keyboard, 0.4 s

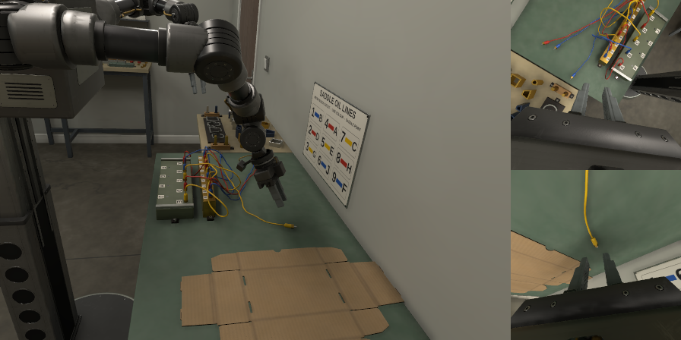R 121 507 838, 47 87 -14, 28 0 96, 26. L -191 311 1286, 21 91 -35, -86 0 -52, 25. Base. Camera 1496, 4 44 90, 100 -9 0

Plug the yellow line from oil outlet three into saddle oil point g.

R> d13 f8 s8
